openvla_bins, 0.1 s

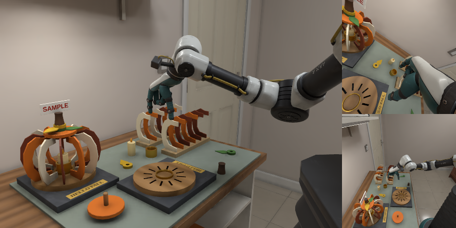R -34 -5 870, 0 96 26, -68 -19 71, 60, tips 15 -4 124, 16 97 125, 6 43 74, -10 40 66, -21 39 60. Base. Camera 422, 1 -97 -25

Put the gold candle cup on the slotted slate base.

126 133 135 130 128 127 118 128 132 128 128 125 128 128 128 128 128 128 128 128 128 128 128 128 128
